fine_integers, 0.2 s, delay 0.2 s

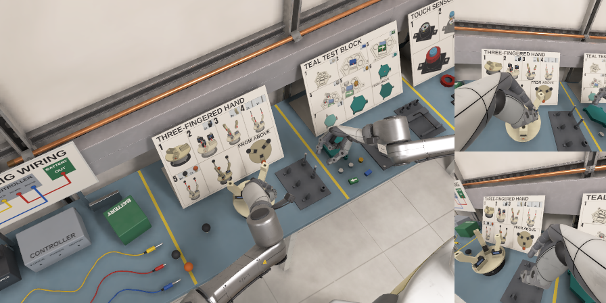R 557 -180 196, 1 65 -76, 100 -1 0, 17, tips 15 27 134, 16 74 135, 7 47 80, -11 44 71. L 553 49 237, 6 -61 -79, -99 -10 0, 0, tips 17 -42 134, 17 -61 135, 7 -48 68, -11 -47 61. Camera 130 446 1407, 44 -27 -85, -59 -81 -5
55651,-17964,19556,-18240,-18054,-6689,1748,1472,2706,13392,1643,7426,13542,675,4724,8011,-1061,4360,7101,55266,4861,23705,19463,-17609,6662,0,1710,-4197,13443,1733,-6063,13519,717,-4843,6805,-1080,-4651,6053

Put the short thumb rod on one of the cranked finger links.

55672,-17970,19541,-18241,-18052,-6687,1734,1458,2682,13388,1622,7464,13537,668,4739,8037,-1059,4359,7110,55547,6885,22475,19666,-17398,6737,0,1790,-5435,12967,1930,-4851,13061,713,-4838,6785,-1079,-4591,6063
